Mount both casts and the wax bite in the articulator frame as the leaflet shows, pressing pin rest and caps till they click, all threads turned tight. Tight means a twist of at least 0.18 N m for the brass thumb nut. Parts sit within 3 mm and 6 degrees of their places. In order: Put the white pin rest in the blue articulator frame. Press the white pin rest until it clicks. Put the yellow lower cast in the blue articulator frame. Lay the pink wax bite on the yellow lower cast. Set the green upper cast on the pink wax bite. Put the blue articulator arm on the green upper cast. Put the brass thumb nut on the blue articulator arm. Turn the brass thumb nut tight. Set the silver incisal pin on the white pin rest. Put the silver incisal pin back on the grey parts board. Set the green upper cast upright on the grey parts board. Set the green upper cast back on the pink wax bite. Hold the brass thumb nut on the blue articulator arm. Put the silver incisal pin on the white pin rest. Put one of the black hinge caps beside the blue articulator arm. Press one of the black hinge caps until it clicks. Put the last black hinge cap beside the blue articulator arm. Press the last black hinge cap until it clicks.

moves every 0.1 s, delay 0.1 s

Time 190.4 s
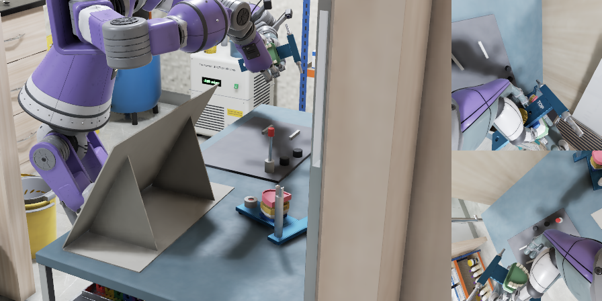C524 R526627692525531592530588463072t515503625i524590626m507590625r490540566e447596612 L531636715473474407464413535039t515479624i523426625m507426626r490457556e489635828

R487482474476495502500 L500509497507515479500
R488482479472494502500 L500510496508516477500
R488483482472494503500 L499510495507516476500
R488483484472494503500 L498510496507515477500
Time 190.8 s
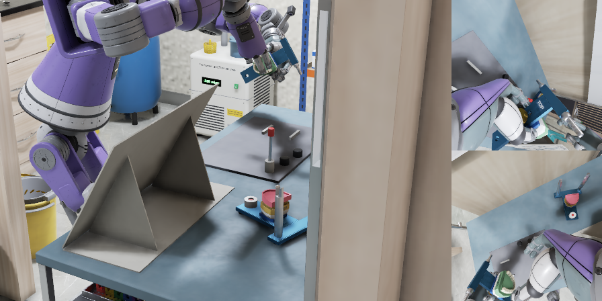C524 R521622683518558580530574440072t515503625i524590626m507590625r490540566e447591612 L530640714451492413449422536039t514479624i523426625m507425626r490457556e492636824

R488484484471494503500e512473511 L497510496508516477500
R488484484471494503500e514474513 L497510496508516476500
R488485484472494502500e512477513 L498509495507516476500
R487485485472494502500e511478513 L498509495507515476500
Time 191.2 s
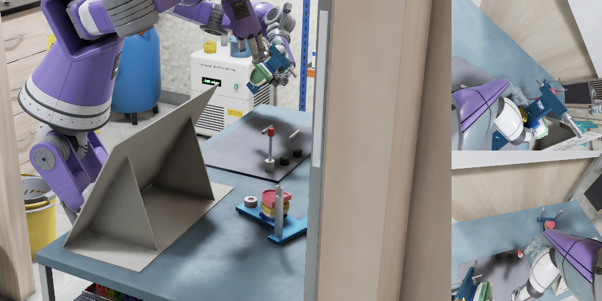C524 R515616674508587549534544417072t515503625i524590626m507590625r490540566e453579617 L528646713434523429432441544038t514479624i523426625m507426626r490457556e497634817

R488486485472494502500e508473515 L496510495508515477500
R488485486472494502500e505469516 L496509495508515477500
R488488486473495503500e502469516 L496510495507516477500
R489489488477496502500e500474514 L496509495507516477500
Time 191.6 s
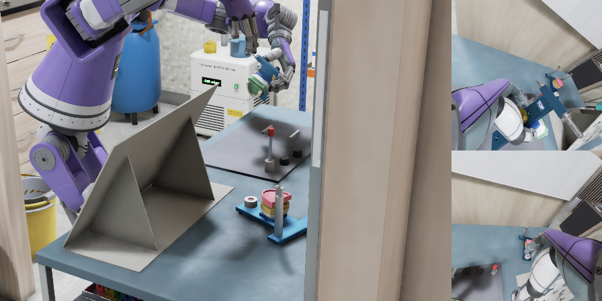C524 R509611667502599513540511409072t515503625i524590626m507590625r490540566e455568623 L527651712432552448427460555038t514479624i523426625m507426626r490457556e501632813

R494494492486497501500 L495510495507516477500
R498497497 L494510494508516477500
L495509494507515477500
L494510494507515477500
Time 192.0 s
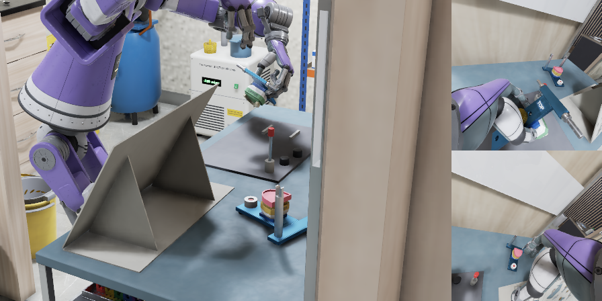C524 R508609664500600500542500409072t515503625i524590626m507590625r490540566e455564625 L525657710444577469431478568038t514479624i523426625m507426626r490457556e504630809

L494510495507515477500e505492495
L493510496508516477500
L493510496507516477500
L493513495507516478500t505470491r500499500
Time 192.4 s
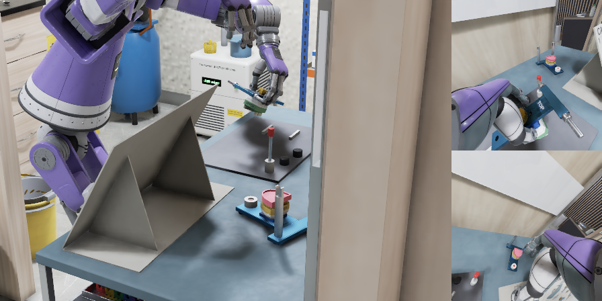C524 R508609664500600501542500409072t515503625i524590626m507590625r490540566e455564625 L523662709467594487442491581038t514479624i523426625m507426626r490457556e506628807

L493518495507516477500
L493523496507515478500
L494530497505510485500
L496534498503506491500
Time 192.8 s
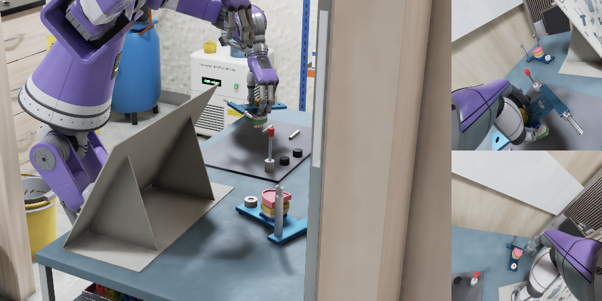C524 R508609664500600501542500409072t515503625i524590626m507590625r490540566e455564625 L522672708495600499458499591038t516480624i523426625m507426626r490456556e505630805

L499532500501503496500
L500525500
L500514500500500500500
L499505500
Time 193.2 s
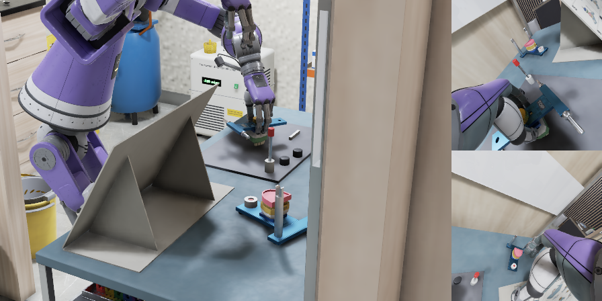C524 R508609664500600501542500409072t515503625i524590626m507590625r490540566e455564625 L522683708498600500460499592038t516480624i523426625m507426626r490456556e503635804

L500499500
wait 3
L500498500t502470491i499516497m499517494
L500497500
hold
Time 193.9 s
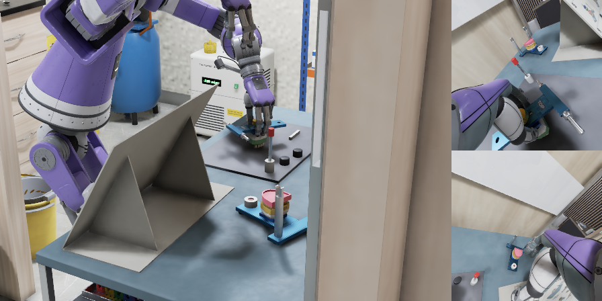C524 R508609664500600501542500409072t515503625i524590626m507590625r490540566e455564625 L522683708498600500460499592038t516480624i524426626m506426626r490456556e503635804

hold
hold
L500502500500500499500
L500504500499500499500
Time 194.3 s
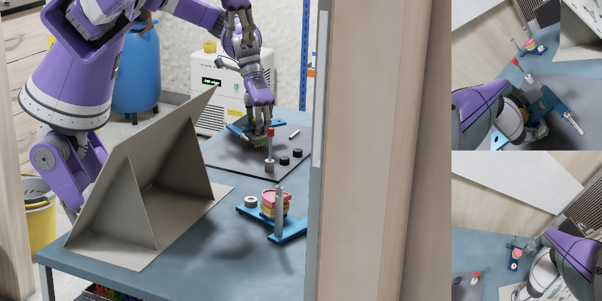C524 R508609664500600501542500409072t515503625i524590626m507590625r490540566e455564625 L522683708498600500460499592038t516480624i524426626m506426626r490456556e503635804

L499506500499500499500
L499505500499500499500
L499503500499500499500
hold
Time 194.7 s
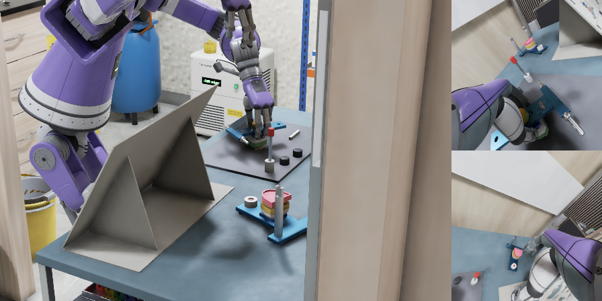C524 R508609664500600501542500409072t515503625i524590626m507590625r490540566e455564625 L521685708500600499460501592038t516480624i524426626m506427626r490456556e502637805

Lt501470491
hold
hold
hold
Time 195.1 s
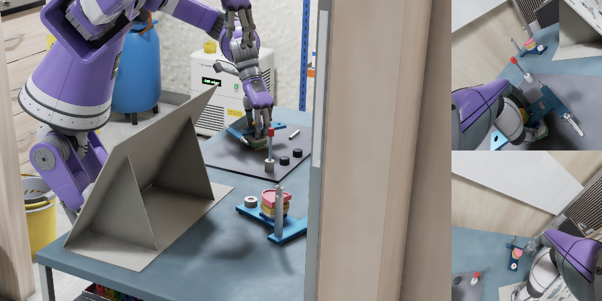C524 R508609664500600501542500409072t515503625i524590626m507590625r490540566e455564625 L521685708500600498460502592038t514480624i524426626m506426626r490456556e502637805

L501501500
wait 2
R500500500i500498500m500497500 Lt502477494i499511497m499513496
Rt500506500i500496500m500495500 Lt501492499i500504499m500505499
Rt500508500 Lt500501500i500499500m500499500
Rt500503500i500496500m500496500 L500501500t500501500i500499500
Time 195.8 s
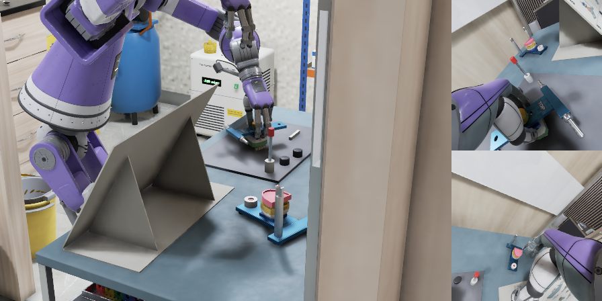C524 R508609664500600501542500409066t515506625i524587626m507586625r490540566e455564625 L522685708500600498460502592040t515481624i524426625m506426626r490456556e502637805

Rt500502500i500496500 Lt500501500i500498500m500498500
Rt500502500i500499500m500498500 Lt500502500i500498500m500498500
Rt501518498i499492499m499491498r500500498 Lt500505500i500494500m500494500r500501501
Rt500502500i500499500m500499500r500500501 Lt500509500i499492500m500492500r500502505
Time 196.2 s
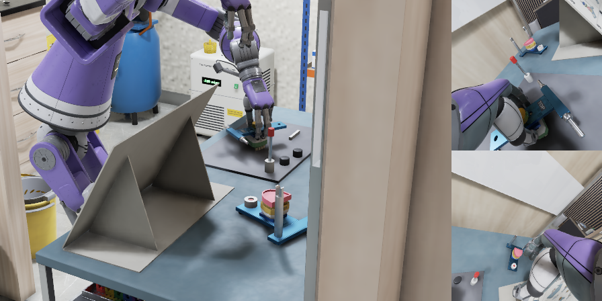C524 R508609664500600501542500409054t516513625i523583625m506582625r490540566e455564625 L522685708500600498460501592046t514484624i524423626m506423626r490457556e502637805

Rt500512498i500493499m500494499r500500499 Lt500507500i499494500m500494500r500501505
Rt499492500i501503500m500504501r500500501 Lt500503500m500497499r500501505
Lr500501505
Lr500501504
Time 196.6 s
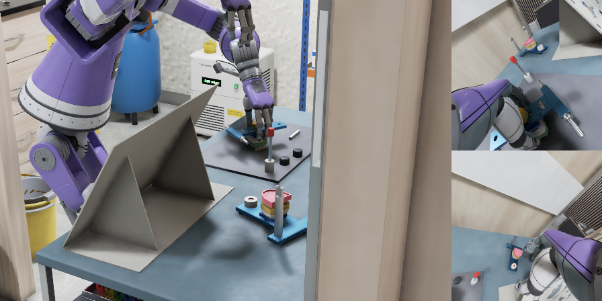C524 R508609664500600501542500409051t515515624i524581625m506581625r490540566e455564625 L522685708500600498460501592058t514490624i523417626m506417625r490459562e502637805

Rm500502500 Lr500501503
Lr500501502
L500498500
L500488500e505492501
L500475500e507486501
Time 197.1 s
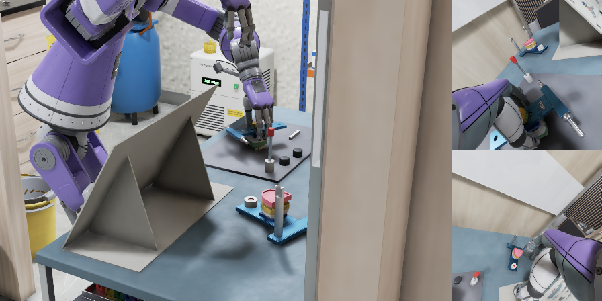C524 R508609664500600501542500409056t515511624i524582625m506583625r490540566e455564625 L521685708500600498460501592058t514490624i523417626m506417625r490460566e502636805

L501459502e509479503
R500501501 L502449507500499500500e509474506
R502508509 L505449522500498500500
R505516518 L507455537501497500500
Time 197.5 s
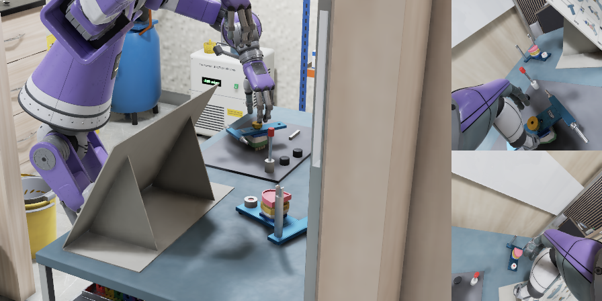C524 R508609664500600501542500409056t515511624i524582625m506583625r490540566e455564625 L522670709500600498460502591058t514490624i523417626m506417625r490460566e505629807

R509525530e525494522 L511461550501496500500
R512532537499501500500e530489531 L512467555500496501500
R513536542e537494538 L512469559500496501500
R513537543e536497541 L511470559501496501500
